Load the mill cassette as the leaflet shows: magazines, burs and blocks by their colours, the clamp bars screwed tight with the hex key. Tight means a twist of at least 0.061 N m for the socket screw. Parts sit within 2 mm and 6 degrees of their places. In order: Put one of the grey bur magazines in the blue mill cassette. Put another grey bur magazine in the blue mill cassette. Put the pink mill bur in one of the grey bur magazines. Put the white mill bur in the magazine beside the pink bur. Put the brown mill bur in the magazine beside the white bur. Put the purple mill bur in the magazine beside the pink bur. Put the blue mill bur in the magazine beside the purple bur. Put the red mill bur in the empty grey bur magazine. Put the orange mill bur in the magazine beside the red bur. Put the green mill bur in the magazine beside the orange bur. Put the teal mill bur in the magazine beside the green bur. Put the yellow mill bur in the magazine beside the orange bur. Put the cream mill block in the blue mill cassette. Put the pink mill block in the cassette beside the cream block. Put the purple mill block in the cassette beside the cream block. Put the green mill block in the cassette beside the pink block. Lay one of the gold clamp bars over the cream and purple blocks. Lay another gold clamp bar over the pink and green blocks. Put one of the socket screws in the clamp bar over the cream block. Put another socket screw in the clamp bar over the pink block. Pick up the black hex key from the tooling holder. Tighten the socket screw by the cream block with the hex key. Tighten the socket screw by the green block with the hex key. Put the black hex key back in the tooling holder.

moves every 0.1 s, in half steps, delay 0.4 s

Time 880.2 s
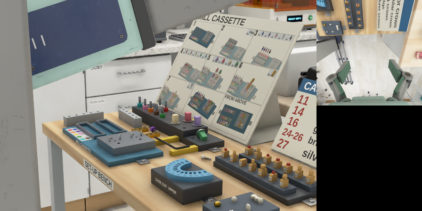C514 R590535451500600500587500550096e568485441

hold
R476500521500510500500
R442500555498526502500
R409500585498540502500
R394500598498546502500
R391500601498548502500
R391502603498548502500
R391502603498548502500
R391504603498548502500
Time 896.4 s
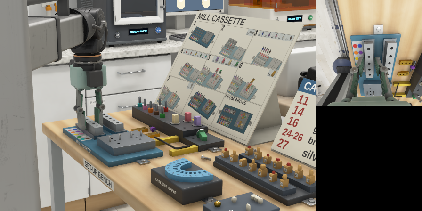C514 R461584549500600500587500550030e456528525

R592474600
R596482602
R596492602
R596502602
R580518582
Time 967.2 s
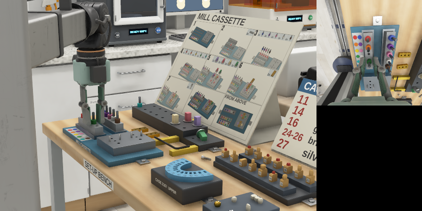C514 R464582545500600500587500550023e458526521

R530448551
R548470583
R558488602
R560498608
R562502608
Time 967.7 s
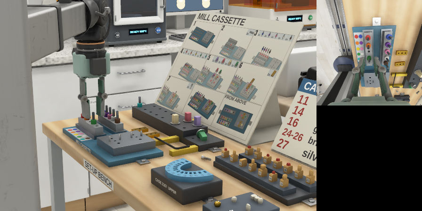C514 R464575546500600500587500550023e459519523

R562504606
R562506606
R560514604
R560522604
R550532583
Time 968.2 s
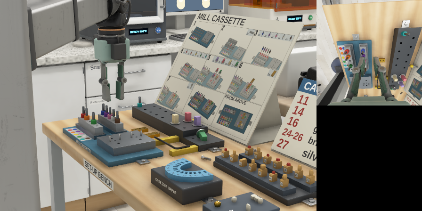C514 R476573568500600500587500550023e471518546

R530540551
R510544519
R500542504
R500532500
R500518500
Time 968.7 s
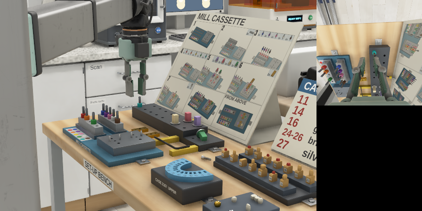C514 R488577589500600500587500550023e482522566

hold
hold
hold
R500500500500500500486
hold
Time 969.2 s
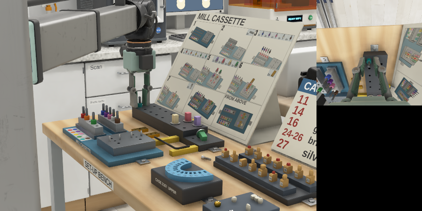C514 R489584590500600500587500550023e482527566

hold
hold
hold
hold
R500490500500500500496
R500474500
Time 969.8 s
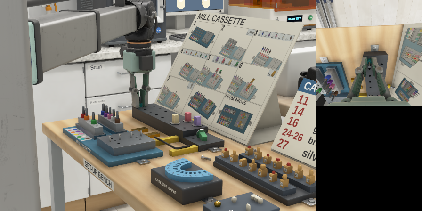C514 R489584590500600500587500550012e482527566

R500458500
R500450500
R492444483
R477438452
R461438418
R448452391
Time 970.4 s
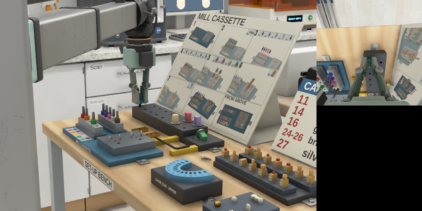C514 R489579590500600500587500550012e482522566

R442472380
R440488374
R440498374
R442508374
R442524380
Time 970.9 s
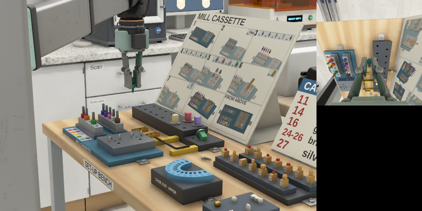C514 R482568576500600501587500550012e474513550

R447544387
R458550414
R476536450
R490516481
R498506496
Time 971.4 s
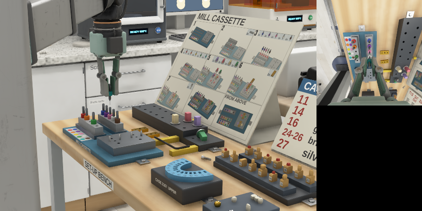C514 R470569549500600501587500550012e462516523

hold
hold
hold
R502504500
R502510500
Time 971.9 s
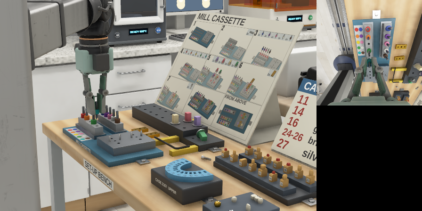C514 R466575541500600500587500550012e460520516

R502522500
R500532498
R500534498
R500530500
R500518500
R500510500
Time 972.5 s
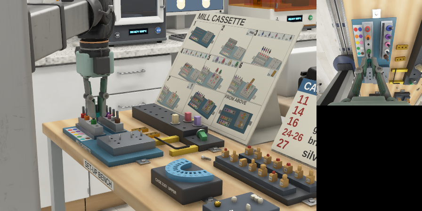C514 R466578541500600500587500550012e460523516

hold
hold
R500500500500500500511
hold
hold
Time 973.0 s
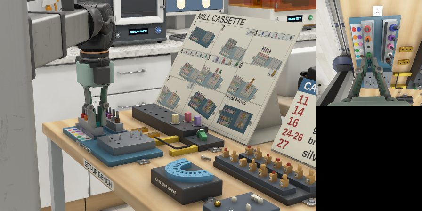C514 R466582541500600500587500550012e460526516

hold
hold
hold
R500496500
R500470500
R502442502500494500500
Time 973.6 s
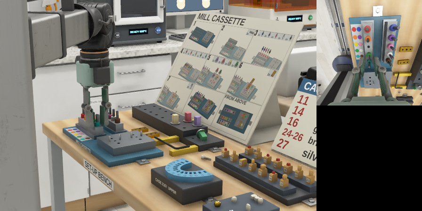C514 R466582541500600500587500550023e460526516

R517436508502470496500
R538448518503442492500
R568468533503424488500
R589480544503420488500
R605488553501424488500
R611496554501430488500
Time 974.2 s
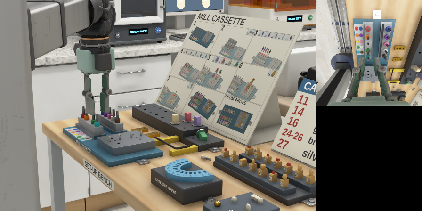C514 R469573542502600501579498562023e461518517

R613502556498436486500
R613508554498438486500
R611512556498440486500
R611518554498438486500
R608528552496434486500
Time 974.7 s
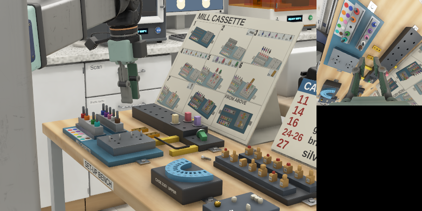C514 R490570552509599505534492594023e476516526

R604538549494428485500
R589554542492422481500
R568564533492422481500
R538552520494442485500
R517532508
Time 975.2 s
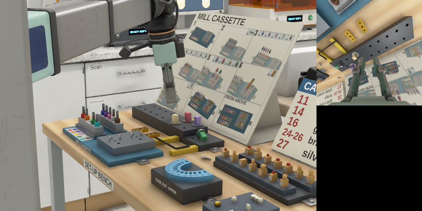C514 R513575564515598509486493599023e494520537

R506512501
hold
R500502500
hold
hold
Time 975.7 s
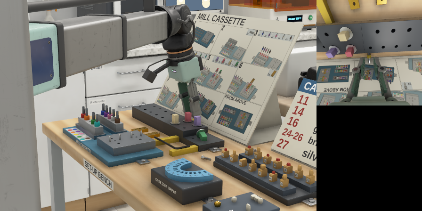C514 R522584569521597512451500587023e500529539

R500508500
R500516500
R500524500
R500526500
R500524500
R500520500
hold
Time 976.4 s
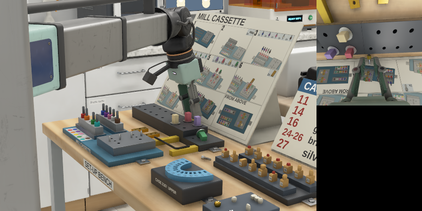C514 R522585569521597512451500587023e500530539

R500506500
hold
hold
R500500500500500500486
hold
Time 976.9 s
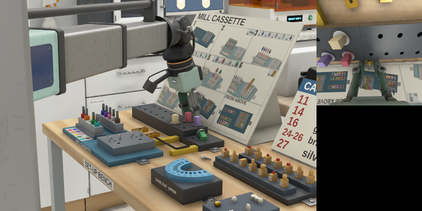C514 R522590569521597512451500587023e500534539

hold
hold
R500494500
R500468500
R500440500498504500500
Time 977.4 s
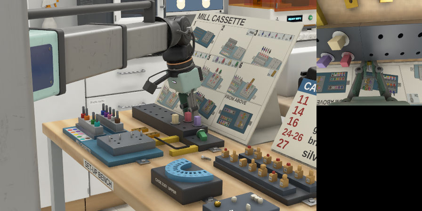C514 R522590569521597512451500587012e500534539

R498436498494528501500
R496454496490558499500
R491474493488578497500
R487480491485588494500
R483484488485588490500
R480486486486588483500
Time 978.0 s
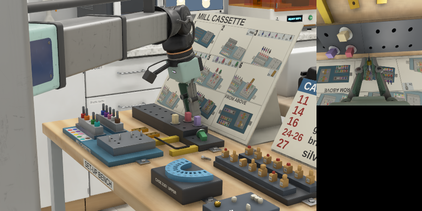C514 R522582569522597508459501591012e499526542

R480490486486588479500
R478492486487586475500
R481496488487586471500
R483500488488584469500
R487504489488582463500
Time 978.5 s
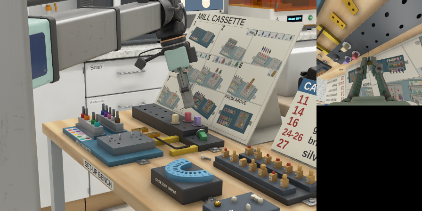C514 R519578566526595483521511597012e494524554

R491508493490576463500
R496514496493554473500
R498522498496528484500
R498524498
R498520500
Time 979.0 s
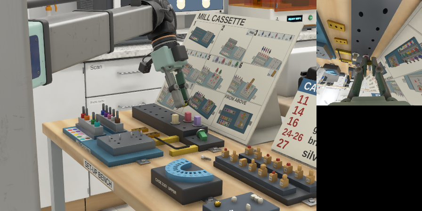C514 R515577564528586458576506564012e491529565

R500512500
hold
hold
hold
R498498502511500507500
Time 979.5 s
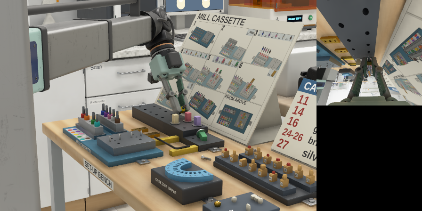C514 R515581563528582451587500550012e490534567

R497496506524500513500
R497494506532500519500
R497494506536500520500
R495496509536500520500
R495498509536500520500
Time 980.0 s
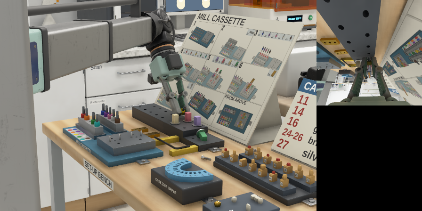C514 R515582563526586455587500550012e492533565

R497498506534500520500
R497500506536500520500
R495500509536500520500
R495500507534500518500
R498500504524500513500
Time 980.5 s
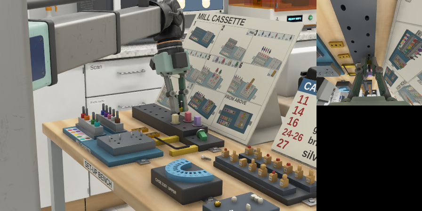C514 R514581565512597479587500550012e497526554

hold
hold
hold
hold
R502504498
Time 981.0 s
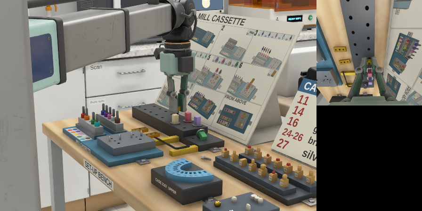C514 R513581566500600500587500550012e502525544

R503506494
R503514494
R504518496
R502516498
hold
hold
